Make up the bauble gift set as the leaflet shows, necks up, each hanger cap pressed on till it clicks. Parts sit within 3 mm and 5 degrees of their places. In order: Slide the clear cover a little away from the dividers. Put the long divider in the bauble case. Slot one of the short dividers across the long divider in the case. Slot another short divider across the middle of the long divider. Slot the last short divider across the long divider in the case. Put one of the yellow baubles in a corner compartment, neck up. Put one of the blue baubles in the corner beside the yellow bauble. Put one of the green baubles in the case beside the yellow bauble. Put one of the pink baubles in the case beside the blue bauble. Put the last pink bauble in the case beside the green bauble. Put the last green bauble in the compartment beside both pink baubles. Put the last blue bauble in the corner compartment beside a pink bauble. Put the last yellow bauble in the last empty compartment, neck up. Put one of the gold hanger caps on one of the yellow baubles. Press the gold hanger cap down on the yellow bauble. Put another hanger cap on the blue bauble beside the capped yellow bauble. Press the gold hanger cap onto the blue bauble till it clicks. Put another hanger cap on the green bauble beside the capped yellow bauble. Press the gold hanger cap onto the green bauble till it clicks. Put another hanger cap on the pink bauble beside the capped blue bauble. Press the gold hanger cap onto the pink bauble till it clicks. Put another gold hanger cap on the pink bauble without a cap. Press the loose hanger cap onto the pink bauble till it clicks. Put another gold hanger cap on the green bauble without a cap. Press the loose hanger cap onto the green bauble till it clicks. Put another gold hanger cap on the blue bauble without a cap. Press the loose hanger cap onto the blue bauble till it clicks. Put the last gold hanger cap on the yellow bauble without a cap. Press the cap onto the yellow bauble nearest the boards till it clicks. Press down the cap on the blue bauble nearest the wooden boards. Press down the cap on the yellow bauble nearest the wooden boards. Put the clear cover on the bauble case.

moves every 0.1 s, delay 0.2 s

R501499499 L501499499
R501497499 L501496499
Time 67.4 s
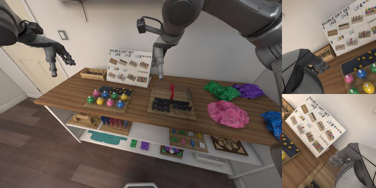C540 R516545344500600500499500600104t509490633i525612635m507613635r489613631e601516317 L410547353500600500501500400103t509510633i525388635m506387635r489387631e354542276 E499540

R501490499e500492501 L501490499e501492502
R501482498e500483501 L501481498e500483502
R501475498e500478500 L501475498e501477502
R501474498e499479500 L501474498e502479504
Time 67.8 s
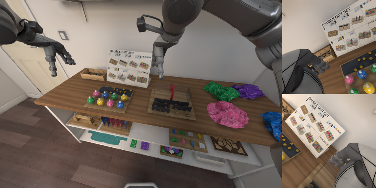C540 R516545344500600500499500600104t509490633i525612635m507613635r489613631e601517317 L410547353500600499501499400103t509510633i525388635m506387635r489387631e354543276 E499540

R501476499e500480500 L501475499e502481504
R501479499e500481501 L501478499e501481503
R502481499e501482501 L501481499e500481502
R501486499e501485501 L502485499e500484500
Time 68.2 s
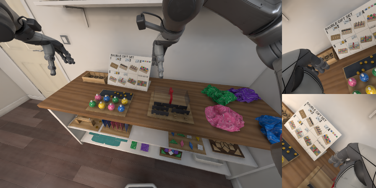C540 R516543344500600500498500600104t509490633i525612635m507613635r489613631e600516317 L410545353500600500501500400103t509510633i525388635m506387635r489387631e354542276 E499540

R501493499e501493501
hold
hold
hold
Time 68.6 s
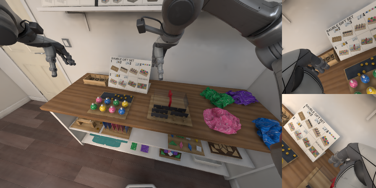C540 R516545344500600500499500600104t509490633i525612635m507613635r489613631e601516317 L410547353500600499501499400103t509510633i525388635m506387635r489387631e354542276 E499540

L501498498
B500501499
B501505494
B503513484
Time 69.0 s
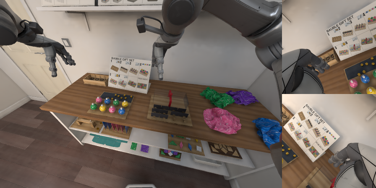C540 R516545344500600500499500600104t509490633i525612635m507613635r489613631e601516317 L410547353500600500501500400103t509510633i525388635m506387635r489387631e354542275 E499540

B505522472
B506530462
R498500499 B508537453
B511544444
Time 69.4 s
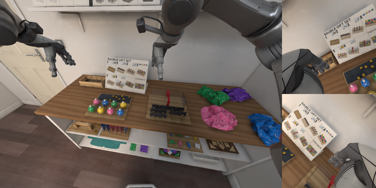C540 R516545344500600500498500600104t509490633i525612635m507613635r489613631e600516319 L410547353500600500501500400103t509510633i525388635m506387635r489387631e354542273 E499540

B513550436
B514555430
B515559425
B516561422
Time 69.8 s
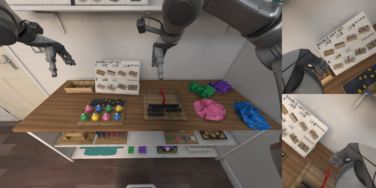C540 R516545344500600500498500600104t509490633i525612635m507613635r489613631e601516320 L410547353500600500501500400103t509510633i525388635m506387635r489387631e355542271 E499540

B516561421
B516561422
B516560424
B515557426
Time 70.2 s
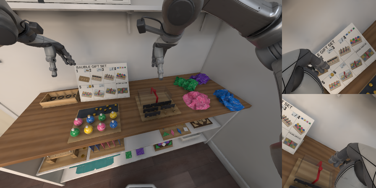C540 R516545344500600500499500600104t509490633i525612635m507613635r489613631e601516320 L410547353500600499501499400103t509510633i525388635m506387635r489387631e356542271 E499540

B513553432
B512548439
B510542446
B508535455
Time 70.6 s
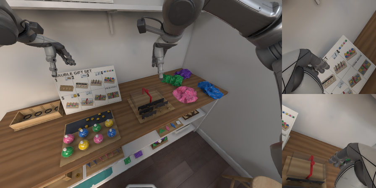C540 R516545344500600500499500600104t509490633i525612635m507613635r489613631e602516319 L410547353500600499501499400103t509510633i525388635m506387635r489387631e355542272 E499540

B506527465
B504519476
B502510487
hold
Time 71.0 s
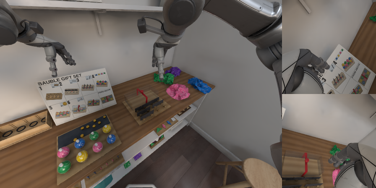C540 R516545344500600500499500600104t509490633i525612635m507613635r489613631e602516318 L410547353500600499501499400103t509510633i525388635m506387635r489387631e355542274 E499540

hold
hold
hold
hold
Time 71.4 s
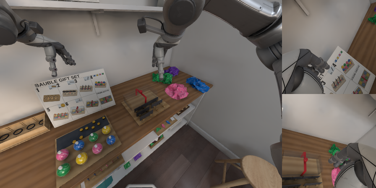C540 R516545344500600500499500600104t509490633i525612635m507613635r489613631e601516317 L410547353500600500501500400103t509510633i525388635m506387635r489387631e353542276 E499540

E509500
E532500
E563501
E587501
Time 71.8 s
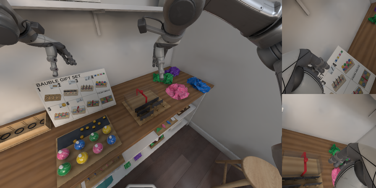C540 R521545343500600500502500600104t509490633i525612635m507613635r489613631e604516313 L415547357500600499497499400103t509510633i525388635m506387635r489387631e356542281 E502540

E594501
E579500
hold
hold
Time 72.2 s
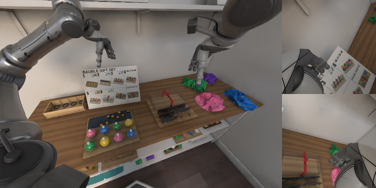C541 R556545330500600500534500594104t509490633i525612635m507613635r489613631e626516275 L460547377500600500465500406103t509510633i525388635m506387635r489387631e380542324 E520540

hold
hold
hold
hold
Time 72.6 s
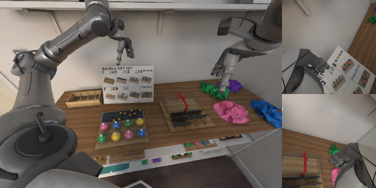C540 R568545323500600500545500589104t509490633i525612635m507613635r489613631e631516259 L478547381500600500454500411103t509510633i525388635m506387635r489387631e392542338 E527540

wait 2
Lr500504501
Lr499525499
Li501500500r499561478
Lr500563450
Lr502540444
Lr502511462
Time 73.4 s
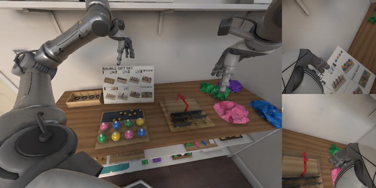C540 R568545323500600500545500589104t509490633i525612635m507613635r489613631e631516259 L478547381500600500454500411103t509510633i525388635m506387635r487433622e392542338 E527540

Lr501499487
Lr500500496
R502501497 L503500498t501496501i500503501m500502500
R508505493e506498489 L510505498500501500500t501492501i500507501m500506500
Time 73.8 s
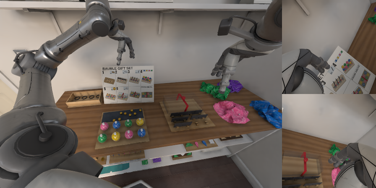C540 R568545323500600500545500589104t509490633i525612635m507613635r489613631e631516259 L478547381500600500454500411103t509510633i526388635m506387635r489457573e392542338 E527540

R515512489e512497478 L519511498500502500500t502490500i500510500m500509500
R525520482 L529517498500502500500t502490500i500510500m500511500
R533526477 L536521498501503500500t502490500i500509499m500511500
R537529475 L539523498501504500500t502490500i500509500m500511500
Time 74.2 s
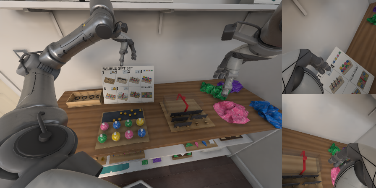C541 R571548321500600500545500589104t509490633i525612635m507613635r489613631e634515254 L483550381500600499453499412092t510502634i526395636m506393635r489457572e396544340 E527540

R537531474 L539524498500503500500t502489500i500510500m500511500
R536531474 L538525499500503500500t502490500i500511500m500511500
R536530474 L538524499501503500500t502490500i500511500m500511500
R536530474e513520448 L538524499501503499500t502490500i500511500m500511500
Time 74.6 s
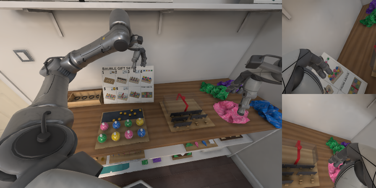C540 R586561311500600500545500589104t509490633i525612635m507613635r489613631e643523236 L498560381499600499449499414067t512490634i526407636m506407635r489457572e407551348 E527540

R536531474e508515447 L538524498500504499500t500499500i500501500m500501500
R536531474e503509445 L537525499500504500500t501488498i499506499m500506498r500499498
R536531474 L537524499501503500500t500501500i500503500m500502500r500500499
R536531474 L537524499501503499500t500498500m500504500
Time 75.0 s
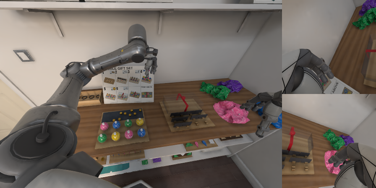C540 R602574300500600500545500589104t509490633i525612635m507613635r489613631e649530213 L515571381500600499445499417044t514479634i526419636m506419635r489457572e420558354 E527540

R536531475 L537524499501503499500t500493500i500504500m500503500
R535530475 L537524500500503499500t500502500i500501500m501500500r500500501
R535530475 L537524500500503499500t500501500i500499500
R534529476 L537525500501504499500i500498500m500499501
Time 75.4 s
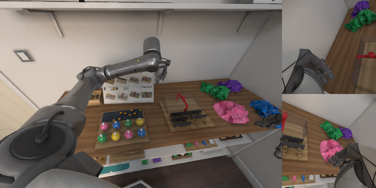C540 R618588290500600500545500589104t509490633i525612635m506613635r489613631e647530190 L532582381499600500441499419037t514476634i525423635m506422635r489457571e434565357 E527540

R530526478 L536525500501504499500
R523519483 L536525500501503499500
R514512489 L536524500501503499500m500501500
L536524500500503499500
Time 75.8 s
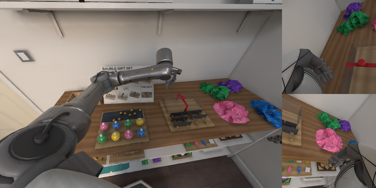C540 R632601280500600500545500589104t509490633i525612635m506613635r489613631e641526176 L548593381499600499437499423038t514477634i525422635m507422635r489457572e448572357 E527540

R500500499 L536524500500503499500
L536524500501503499500
L534522500501503499500e530506493
L526517500501502499500
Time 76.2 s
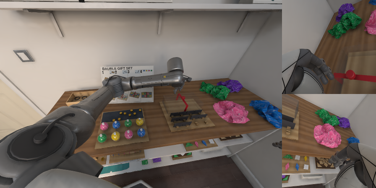C540 R636605277500600500545500589104t509490633i525612635m506613635r489613631e640525173 L565604381499600499433499426038t514477634i525422635m507422636r489457572e462577355 E527540

L516511501501502499500
L506505501
L501500500
hold
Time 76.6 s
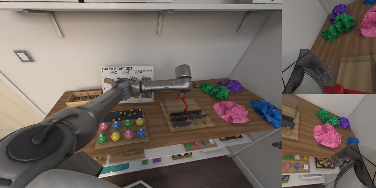C540 R636605277500600500545500589104t509490633i525612635m506613635r489613631e640525173 L577612381499600500430499429038t514477634i525422635m507422636r489457572e472579353 E527540

hold
hold
hold
R498498499 L497498500
R497498499
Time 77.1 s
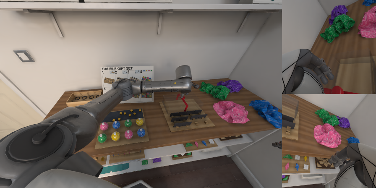C540 R636605277500600500546500589104t509490633i525612635m506613635r489613631e640525173 L578613381499600500430500429038t514477634i525422635m507422636r489457572e472579353 E527540

L498498499
hold
hold
L501505499
L502512499500499499500t500499501i500501500m500502500
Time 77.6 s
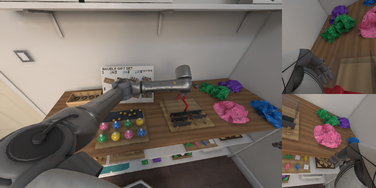C540 R636605277500600500545500589104t509490633i525612635m506613635r489613631e640525173 L577612381500600500430500429038t514477634i525422635m507422636r489457572e472579353 E527540

L501515499t501496501i500505500m500505500
L500514499m500505500
L499508499t501494500i500505500m500505500
Lt501494500i500505500m500505500
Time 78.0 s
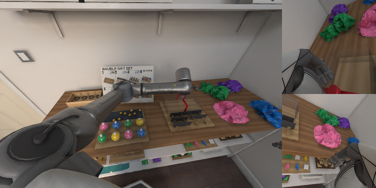C540 R636605277500600500546500589104t509490633i525612635m506613635r489613631e640525173 L578617381500600500431500428035t514476634i525423635m507424636r489457572e473582352 E527540

Lt500499500i500505500m500505500
Li500505500m500505500
Li500505500m500506500
Li500505500m500506500
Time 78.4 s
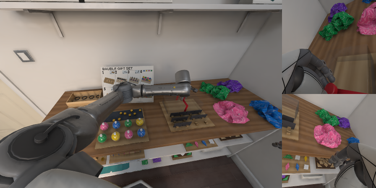C540 R636605277500600500545500589104t509490633i525612635m506613635r489613631e640525173 L578619381500600500431500428025t515472635i525430635m507431636r489457572e473583351 E527540

Li500505500m500506500
Li500505500m500501499
Lt501493498i500502499m500503498
Lt502484497i499505498m500507497r500500497
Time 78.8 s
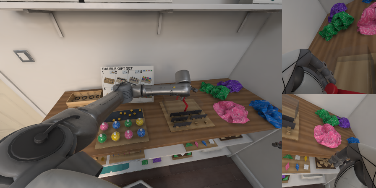C540 R636605277500600500546500589104t509490633i525612635m506613635r489613631e640525173 L578619381500600500431500428021t515473635i526436636m507436636r489457572e473583351 E527540

Lt502481495i499506497m500509496
L499494500t502482496r500500497
L498490503t502483495i498507497m499509496r500500497
L497490510t502482495i498508497m499510496r500500497
L496493516t502480494i498509497m499511495r500500497
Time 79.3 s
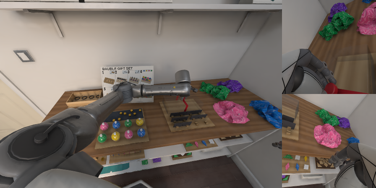C540 R636605277500600500545500589104t509490633i525612635m506613635r489613631e640525173 L578618381500600500431500428018t515471634i526436635m507436636r489457569e473583351 E527540

L496496519t502478494i498510497m499512495r500499497
L496500518t502477493i498511496m499512494r500499497
L497505511500501500500t502477493r500499497
L498507504t502477493r500499497
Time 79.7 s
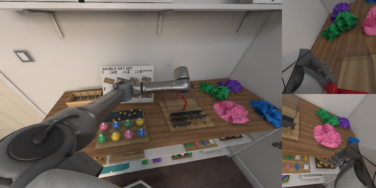C540 R636605277500600500546500589104t509490633i525612635m506613635r489613631e640525173 L578616387500600500431500428018t515470634i526436635m507437636r489456565e473581352 E527540

L498505500t502477493
Lt502477493r500499498
Lt502477493r500498499
Lt502477493
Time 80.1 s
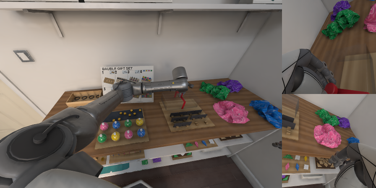C540 R636605277500600500546500589104t509490633i525612635m506613635r489613631e640525173 L577619390500600500430500429017t515471634i526437635m507437635r489455561e473581352 E527540

Lt501483495i499508497m499509496r500499500
Lt500494499i500503499m500503499r500501500
Lt500501500i500499500m500499500
hold
Lt500501500i499499500m500499500
hold
Lt500503500i500497500m500497500
Lt499506500i500491500m500491500r500501503
